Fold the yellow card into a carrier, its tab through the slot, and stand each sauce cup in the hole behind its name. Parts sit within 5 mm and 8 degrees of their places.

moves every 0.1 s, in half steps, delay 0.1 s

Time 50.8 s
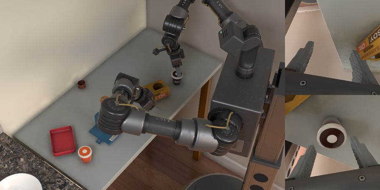C546 R538847623519598502487500599063e557746662 L509840560552581528453500588066e469762479

R500528500501500502497e488532507
R500514500e494520505
R500506500500500500497
R500500500500500500500
R500500500500500500497
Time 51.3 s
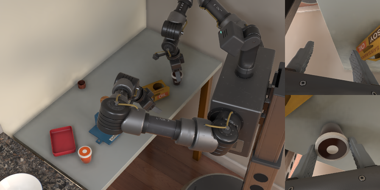C546 R538853623519598502487500599057e554752664 L509840560552581528453500588066e469762479

hold
R499498498 L498498497498500501500
R493484495500508500500 L490496480497500510500e507476492
R484466490501516502500 L480496458496500521500e510456474
R466444476500528503500 L461496421491502537500
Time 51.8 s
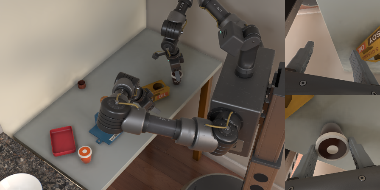C546 R537850622519598502492500600056e555750663 L507839557547584527453498588066e470758477

R446430461500538503500 L443496392488502550500
R424432448500546500500 L422498378487506558500
R409444439500550500500 L408502376487510558500e529440439
R397462433500552500500 L393506383488514555500e527454443
R396478432500550500500 L383506396487516551500e522470450
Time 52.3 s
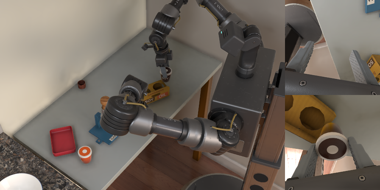C546 R521836611517598495525500597056e551743656 L490839532510598518460487591066e475745465

R400498434499548498500 L371506410484520548500e514486459
R410512441499546498500 L362502425483524544500e502510463
R433524456500536500500 L355500441482528539500e493526468
R458526472500524500500 L353500452482530535500e486540473
R481518489498512501500 L358504464481532528500e483544485
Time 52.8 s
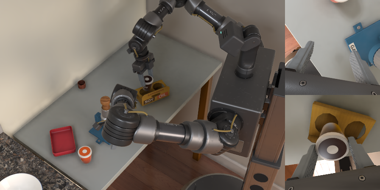C546 R499838597516598489560499580056e535748640 L454840512474596507487489599066e476746453

L368508474483532524500e486536498
L398512486485526517500e488526507
L431512493489520511500e489526509
L463508498e491520505
L486504498498504504500
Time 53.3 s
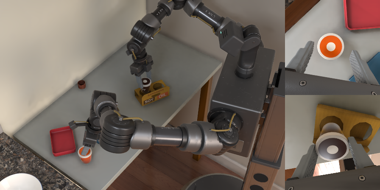C546 R498839596515598488562500579056e535749641 L432842508464593503507500600066e473753453

hold
hold
hold
R500508500500502500500 L501512502
R498518501 L500526500500500500497
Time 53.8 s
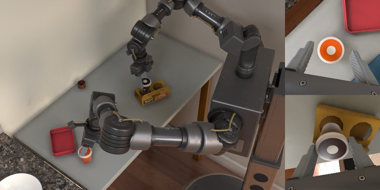C546 R498840596515598488562500579056e534749641 L432843508462593503508500600066e473754453

R500534503500502500500 L500540500
R500548503500502500500 L500546500
R501552502 L500540500
R500546500 L500528500
R500532500 L500514500
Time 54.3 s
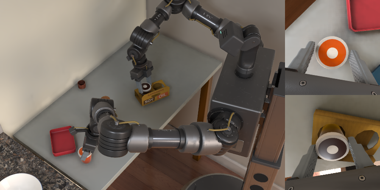C546 R498850597515598488563500578056e532756642 L431852508463593503508500600063e471760454

R502518499500500500507 L502504499500500500497
R500506500
R500502500 L502500499500500500497
hold
L500500500500500500497
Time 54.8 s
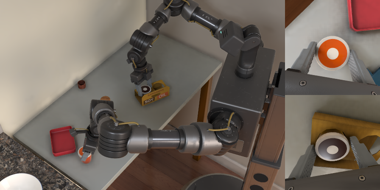C546 R498853597515598488563500578063e531758642 L432853508462593503508500600057e471760454

hold
R500498500 L503498500
R500490500 L510486503499504498500
R501476502e506476495 L522472503500510497500
R501456507e513462497 L549454510499520496500
R502440519501500502500e522456506 L578446518498528494500
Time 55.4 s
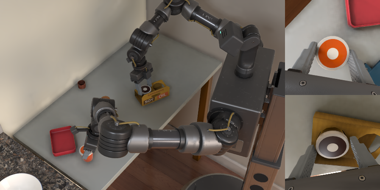C546 R498849597515598488563500578063e533754641 L436849509464593505514500599056e472757452

R498436550502500503500 L600446534496536495500
R495444585502500503500 L611458545496538495500e514454517
R491462619502502503500 L615472560495538494500e508458539
R488478637504500505500 L614478571497538492500e504462558
R488490644505500503500 L608482580498538494500e503468572
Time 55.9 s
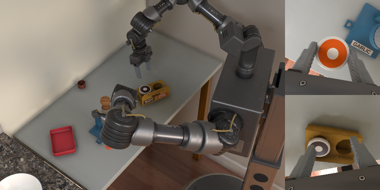C546 R496837619512599490563500578063e542746649 L462839520471595512544502590056e475746458

R489494635505500503500 L602482588499538496500e504472583
R491496606 L595486596499540496500e507476593
R494498571502500503500 L586486600499538496500e511478598
R496500536 L580484605502538496500e514482596
R498500514 L576484610502538496500e517488596
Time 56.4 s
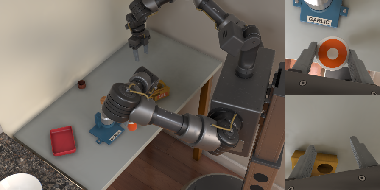C546 R494836642510599492563500577063e547746654 L485835543479596520570501571056e478740480

L569484614503540498500e521492595
L561484617504538499500
L556484621504538499500
L553486623504538499500
L547486625506538501500
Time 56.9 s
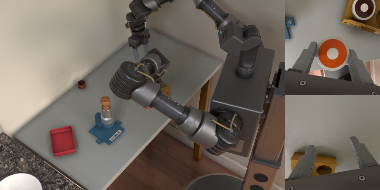C546 R494836642510599492563500578063e547746654 L500831573488596527590499544056e483740504

L542490625507538502500e535510584
L539496624507538502500e538514584
L537504618507538502500e537522580
L535522600507536502500e529532569
L531538572508532504500
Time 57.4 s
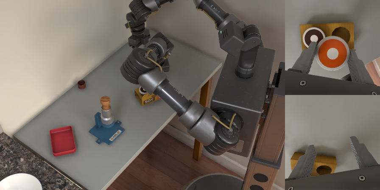C546 R494836642510599492563500578063e547746654 L510832602497594534599499513056e492744524

L526542536507526502500
L517536509507518502500
L508522497
L502508496
L499500498500500500500
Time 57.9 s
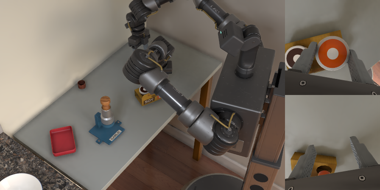C546 R494836642510599492563500578063e547746654 L514839606500593538600500500056e492750528

hold
hold
L500506497
L500518497500498500500
L500536497
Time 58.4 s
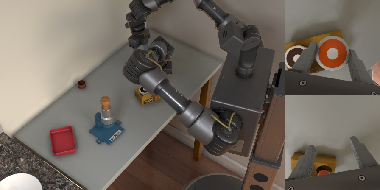C546 R494836642510599492563500578063e547746654 L514841606500593538600500500056e492751528

L499548498
L500552497
L500546500
L502532499
L500518500500500500507
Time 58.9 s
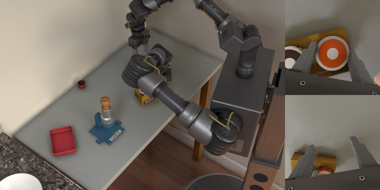C546 R494836642510599492563500578063e547746654 L514852606500593537600500501056e490759530

hold
hold
hold
L500498500
L500488500
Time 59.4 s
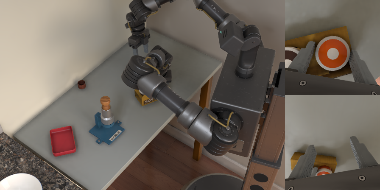C546 R494836642510599492563500578063e547746654 L514853606500593537600500501063e490760530

L500472500
L499446498
L498426497
L487412493e508436471
L477410487e504436464
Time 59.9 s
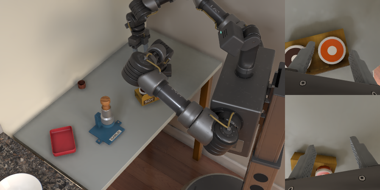C546 R494836642510599492563500578063e547746654 L513839606500593537600500501063e491750527

L473426485
L477448487
L487474493
hold
L500500500
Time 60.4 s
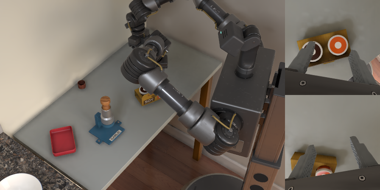C546 R494836642510599492563500578063e547746654 L508827603500593537600500501063e491743521

hold
hold
hold
hold
L500500500
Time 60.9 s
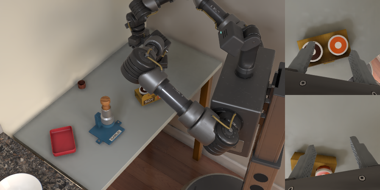C546 R494836642510599492563500578063e547746654 L508828603500593537600500501063e491743521

hold
hold
hold
hold
hold
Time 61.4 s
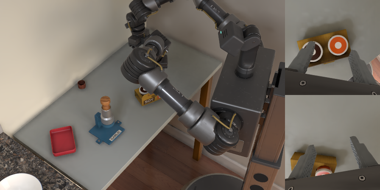C546 R494836642510599492563500578063e547746654 L508828603500593537600500501063e491743521

done
